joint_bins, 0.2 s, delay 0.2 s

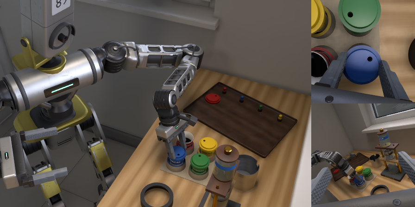R joints 47 30 2 110 -74 80 -13, 433 -141 389, 23 97 -7, 96 -24 -14, 110. L joints 63 70 -67 132 -115 89 74, 379 272 81, 29 7 -95, 25 -97 0, 52. Torso joints 315. Base. Camera 1036 -279 1025, -62 43 -65, 57 82 0

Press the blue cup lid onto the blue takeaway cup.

128 128 128 128 128 128 128 255 128 128 128 128 127 128 128 156 128 128 128 128
